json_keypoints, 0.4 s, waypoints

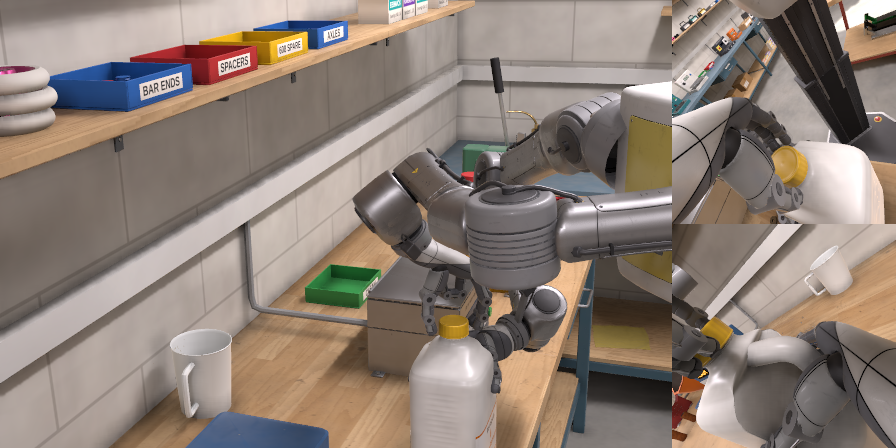R 319 -252 160, 67 69 -27, 68 -71 -15, 104, tips 8 -13 131, 25 119 132, 6 116 134, -11 120 128. L 326 -245 268, -1 0 -100, 100 -8 -1, 56, tips 13 -15 134, 26 -87 135, 6 -87 135, -11 -44 71. Camera 1003 866 853, -38 -87 -31, -91 41 -3
{"right": {"points": [239.1, -335.0, 191.9, 276.9, -207.4, 168.8, 361.6, -295.8, 150.8], "thumb": [8.4, -13.3, 130.9], "index": [25.0, 119.0, 132.0], "middle": [6.4, 116.3, 134.4], "ring": [-10.5, 119.6, 128.0]}, "left": {"points": [326.5, -244.9, 387.7, 363.8, -248.1, 267.5, 287.9, -242.3, 267.9], "thumb": [12.7, -14.6, 133.9], "index": [26.0, -86.9, 135.2], "middle": [6.3, -86.9, 135.0], "ring": [-11.0, -43.7, 70.8]}}

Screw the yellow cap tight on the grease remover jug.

{"right": {"points": [239.1, -334.7, 192.1, 278.3, -208.6, 168.8, 360.2, -294.1, 151.3], "thumb": [9.4, 21.7, 133.9], "index": [23.9, 87.9, 139.2], "middle": [5.5, 98.4, 135.6], "ring": [-11.1, 113.9, 129.9]}, "left": {"points": [326.4, -244.4, 388.3, 360.3, -228.0, 268.2, 292.4, -261.8, 268.4], "thumb": [12.5, -15.0, 133.5], "index": [26.0, -87.4, 135.2], "middle": [6.3, -87.2, 134.9], "ring": [-11.0, -44.0, 70.1]}}
